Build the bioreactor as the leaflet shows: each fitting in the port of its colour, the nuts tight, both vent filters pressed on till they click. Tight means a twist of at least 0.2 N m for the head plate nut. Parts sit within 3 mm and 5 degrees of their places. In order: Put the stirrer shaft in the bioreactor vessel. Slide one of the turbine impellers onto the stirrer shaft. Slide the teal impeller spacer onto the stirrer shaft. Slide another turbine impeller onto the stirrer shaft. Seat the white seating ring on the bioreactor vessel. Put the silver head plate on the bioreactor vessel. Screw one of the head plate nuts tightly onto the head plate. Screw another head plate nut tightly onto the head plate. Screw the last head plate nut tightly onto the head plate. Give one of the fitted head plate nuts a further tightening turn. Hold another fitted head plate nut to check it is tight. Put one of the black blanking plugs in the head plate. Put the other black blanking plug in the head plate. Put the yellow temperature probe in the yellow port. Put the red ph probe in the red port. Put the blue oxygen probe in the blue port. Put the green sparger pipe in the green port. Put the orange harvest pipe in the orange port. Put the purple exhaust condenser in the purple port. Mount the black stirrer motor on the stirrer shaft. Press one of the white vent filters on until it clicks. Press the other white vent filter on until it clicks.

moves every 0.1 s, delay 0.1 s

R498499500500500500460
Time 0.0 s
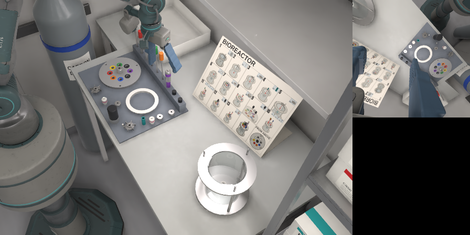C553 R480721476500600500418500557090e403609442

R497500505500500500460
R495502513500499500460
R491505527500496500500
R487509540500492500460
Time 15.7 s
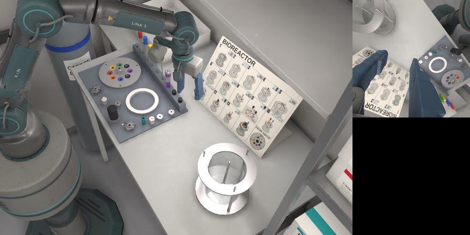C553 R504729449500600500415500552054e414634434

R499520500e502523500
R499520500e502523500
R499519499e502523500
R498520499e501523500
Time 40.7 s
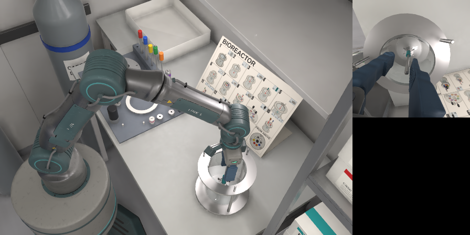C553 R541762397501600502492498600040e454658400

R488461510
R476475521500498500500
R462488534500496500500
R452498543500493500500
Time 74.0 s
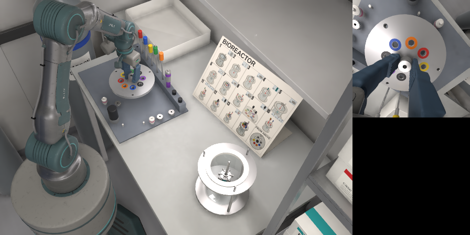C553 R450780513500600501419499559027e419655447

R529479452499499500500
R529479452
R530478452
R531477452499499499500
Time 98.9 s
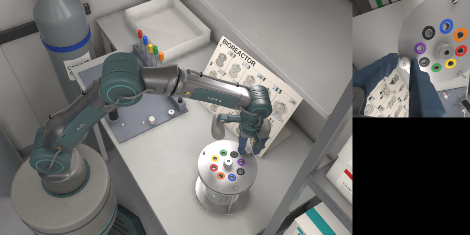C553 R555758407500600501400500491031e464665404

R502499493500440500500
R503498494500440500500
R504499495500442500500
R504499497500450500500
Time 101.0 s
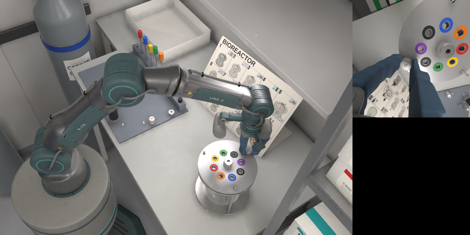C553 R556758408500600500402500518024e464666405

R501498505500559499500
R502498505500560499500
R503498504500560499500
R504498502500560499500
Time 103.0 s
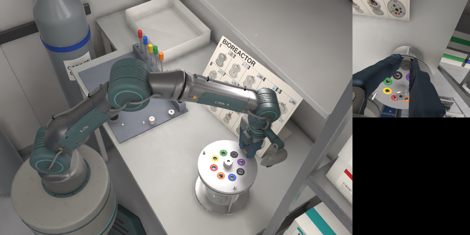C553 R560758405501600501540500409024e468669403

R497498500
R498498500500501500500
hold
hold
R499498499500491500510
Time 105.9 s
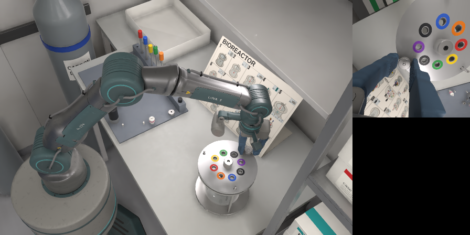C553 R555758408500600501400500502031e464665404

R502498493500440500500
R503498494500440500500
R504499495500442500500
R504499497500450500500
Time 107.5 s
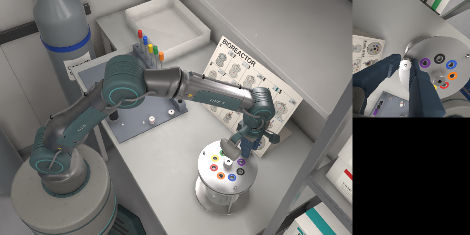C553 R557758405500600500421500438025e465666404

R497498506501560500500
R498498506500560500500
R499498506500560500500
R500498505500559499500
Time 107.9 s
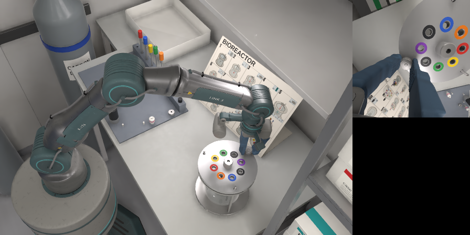C553 R556758408500600500402500517024e464666405

R501498505500559499500
R502498504500560500500
R502498503500560500500
R503498502500560499500
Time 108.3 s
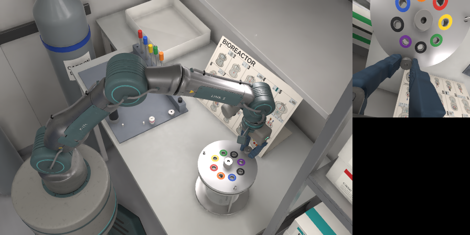C553 R558758410500600500447500585024e466667406

R503498501500560499500
R503498500500560499500
R503498499500560500500
R502498498500560500500
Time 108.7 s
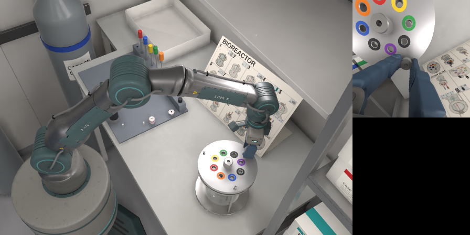C553 R560758410500600500527500596024e468669406

R502498497500557500500
R500498497500544500500
R499498498500530500500
R498498499500522500500
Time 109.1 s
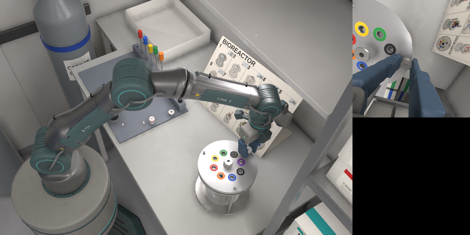C553 R562758409500600501586500551024e469670405

R498498499499520500500
R498498499499520500500
R498498499500522500500
R498498498500535500500
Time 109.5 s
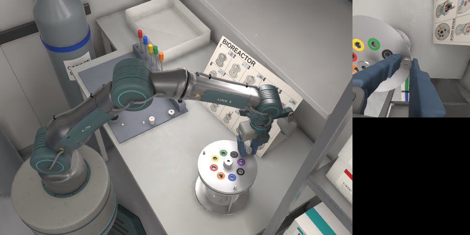C553 R562758408500600500597500524024e469670405

R497498496500549500500
R496498495500558500500
R495498496500560500500
R494498496500560500500
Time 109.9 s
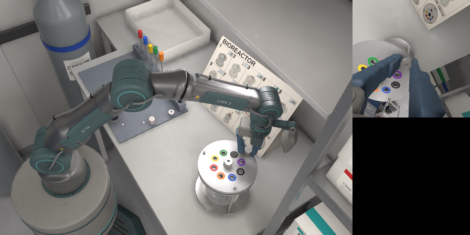C553 R562758406500600500593500463024e469670404

R494498497500558500500
R494498498500548500500
R495498499500534500500
R497498500500518500500
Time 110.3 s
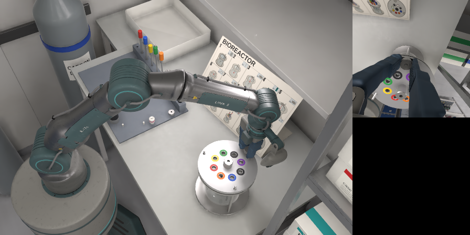C553 R560758404500600501540501408024e468669403

R498498500500507500500
hold
hold
R500498500500491500510
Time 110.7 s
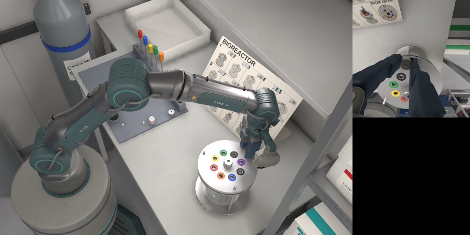C553 R560758404500600501524501403024e467668403

R502498499500481500507
R503498501500464500500
R505498502500449500500
R504498505500441500500
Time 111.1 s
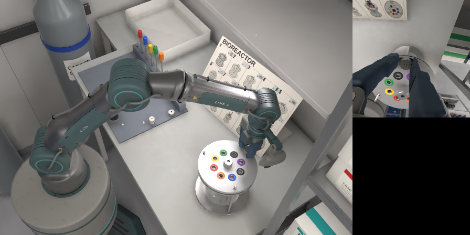C553 R561758404500600501548500412034e468669403

R503498506500440500500
R501498507501440500500
R499499507501440500500
R498499507500440500500
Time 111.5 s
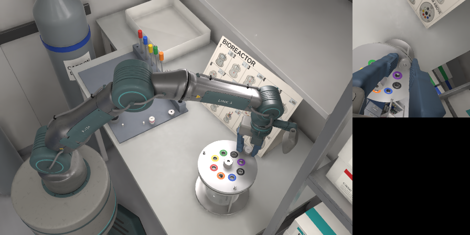C553 R563758407500600500597500477031e470671404

R497498507500440499500
R495498506501441500500
R493499505501441500500
R493499504500440500500
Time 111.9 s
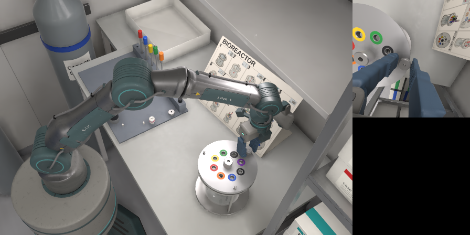C553 R562758410500600500582500557031e469670405

R492498504500440500500
R491498502500440500500
R491498500501440500500
R491498498501440500500
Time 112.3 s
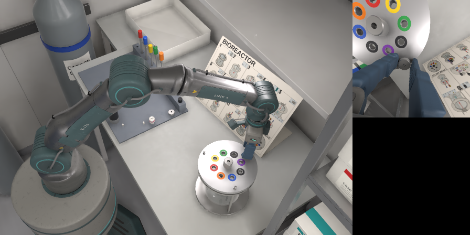C553 R559758411500600500513500599031e467668406

R491498497500441500500
R492498496500441500500
R493499495500440500500
R495499493500440500500
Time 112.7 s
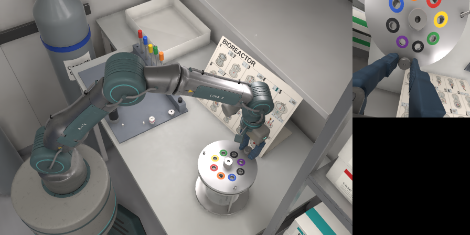C553 R556758410500600500435500576031e465666405

R495499492500440500500
R497498492500440500500
R499498492500440500500
R501498492500440500500
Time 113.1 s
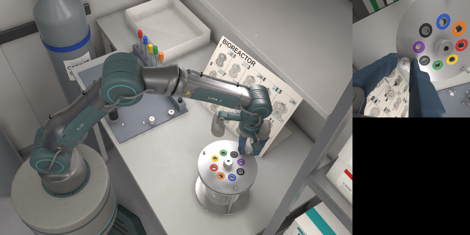C553 R555758408500600501400500502031e464665404

R502499493500440500500
R503499494500440499500
R504499495500442499500
R504498497500450500500
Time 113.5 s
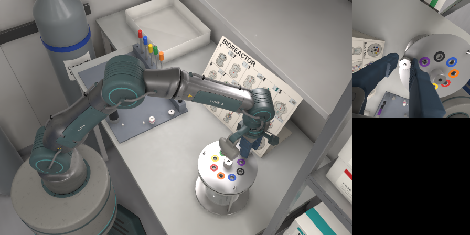C553 R556758405500600501432501427031e465666403

R503498499499461500500
R501499500499477499500
hold
hold
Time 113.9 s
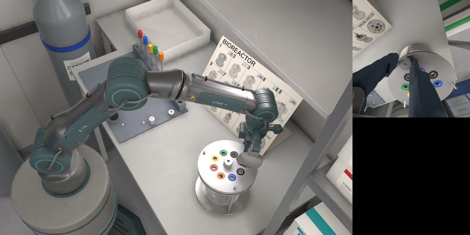C553 R558758404500600500482500402031e466667403

hold
R497498501500513500483
R496498502500527500500
R494498503500542500500
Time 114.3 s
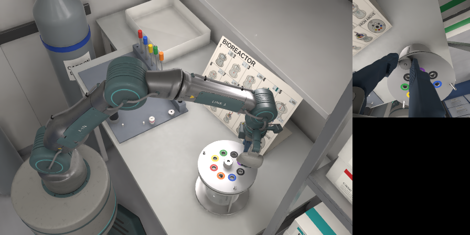C553 R558758404500600500478500403031e466667403

R493498504500552500500
R493498505501558500500
R494498505501560500500
R495498506501560500500
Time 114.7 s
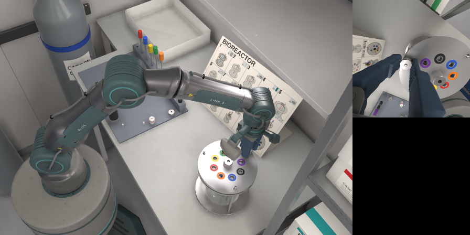C553 R557758405500600500422500438024e465666404

R496498506501560500500
R498498507500560500500
R499498507500560500500
R500498506500560499500
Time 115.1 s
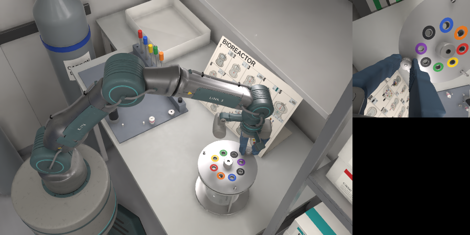C553 R556758408500600500401500517024e464666405

R501498505501559499500
R502498504500559499500
R503498504500560499500
R504498502500560499500
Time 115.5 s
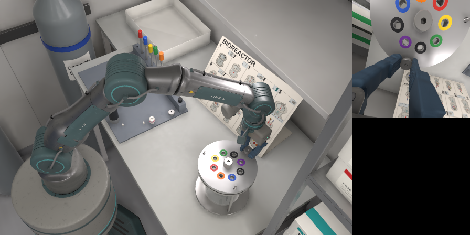C553 R557758410500600500446500584024e466667405

R504498501500560499500
R504498500500560499500
R504498499500560499500
R503498497500560500500
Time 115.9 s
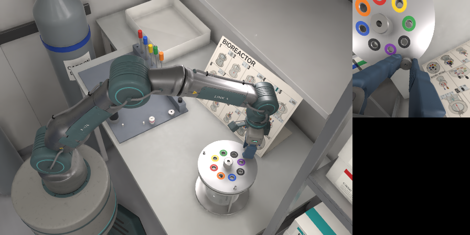C553 R560758410500600500527500596024e468669406

R502498496500560500500
R501498495499560500500
R500498495499560500500
R499498494499560500500
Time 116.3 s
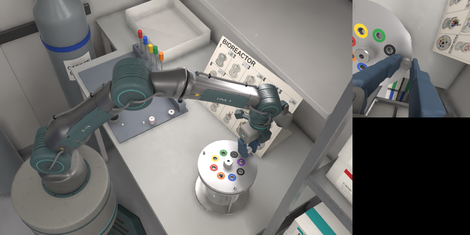C553 R562758409500600501589500545024e469670405

R498498494499560500500
R496498494499560500500
R495498495500560500500
R494498495500560500500
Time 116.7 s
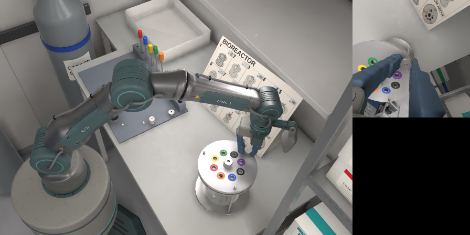C553 R562758406500600501593500463024e469670404

R493498496500558501500
R494498498500548501500
R495498499500535501500
R496498500500519501500
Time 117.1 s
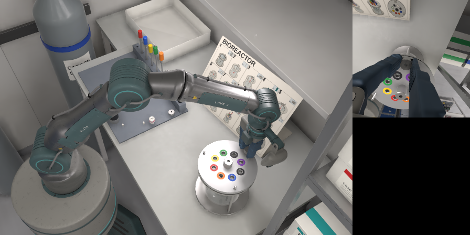C553 R560758405501600501540500409024e468669403

hold
hold
hold
R498498500500500500512
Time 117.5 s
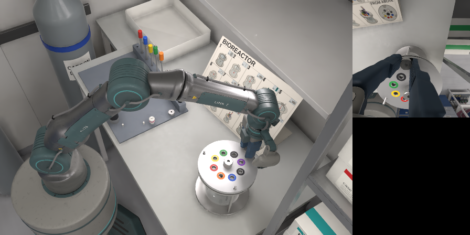C553 R560758404500600500524500403024e467668403

hold
hold
hold
R498493500
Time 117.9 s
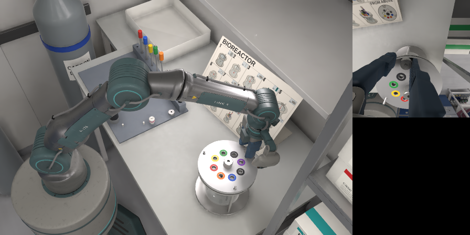C553 R560758404500600500524500403036e467668403

R498483499
R494474503500496500500
R485470511500490500500
R476476519500480500500
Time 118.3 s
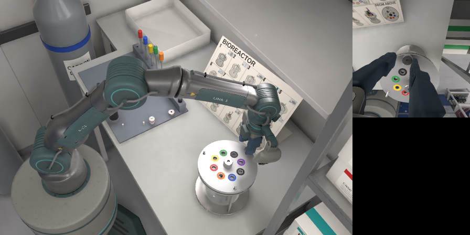C553 R559751405500600500527500404036e466667403

R470485525500469500500
R467496526500462500500
R467504527500459501500
R467509527501459501500
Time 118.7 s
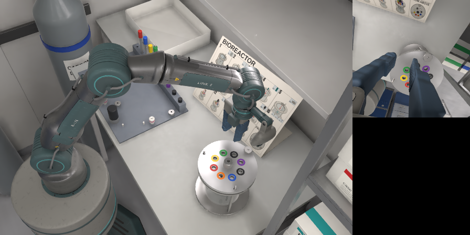C553 R547747415500600500566500425036e456660407

R468512527501459501500
R468514526501459500500
R469515526500459500500
R470516526500459500500
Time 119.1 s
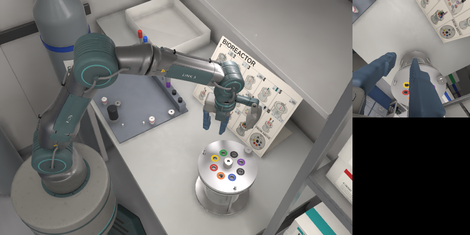C553 R535753426500600500596500473036e448655410

R471516526500459501500
R471517526501459501500
R471517526501459501500
R471517527501459500500
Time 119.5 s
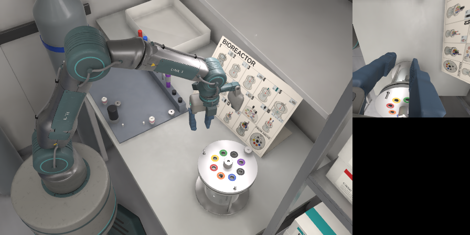C553 R524760437500600500595501530036e443653414

R472516528501459500500
R473516529501458500500
R474515530500458501500
R475515531500459501500
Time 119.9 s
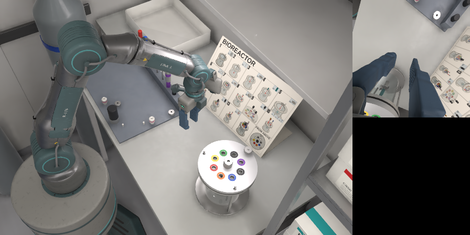C553 R513767449500600500562500578036e439652418

R476514532501459500500
R476514533501459500500
R477513534501459500500
R478513534500459501500
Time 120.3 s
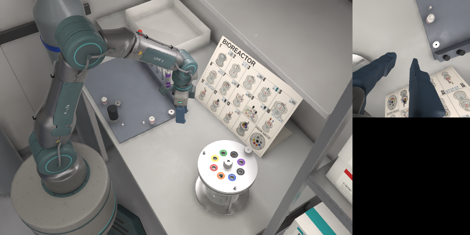C553 R504774462500600499509501600036e437652423

R480513535501459501500
R480515535501459501500
R481517534501459500500
R482523531501464500500
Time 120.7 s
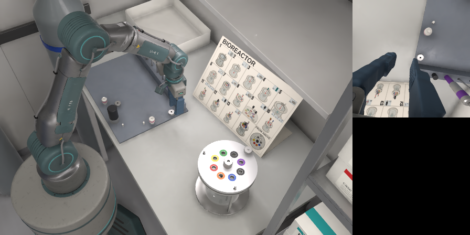C553 R496780476500600499453501588036e438654431

R485531527501472500500
R489534519500483501500
R494529509
R498518501501499500500
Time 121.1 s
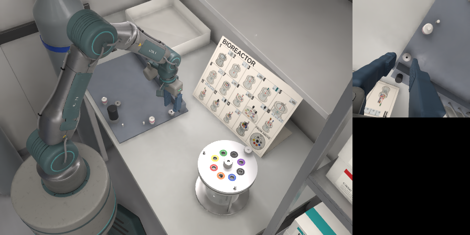C553 R491792486500600499426501567036e441660440

hold
R499500499
hold
hold
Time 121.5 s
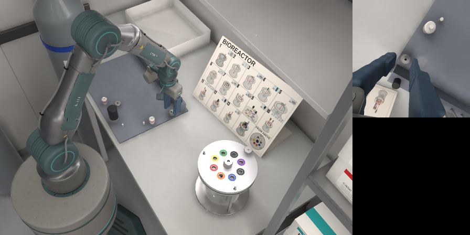C553 R491796486500600500426500567036e443662442

R500508500
R500517499
R499521499
R499517499
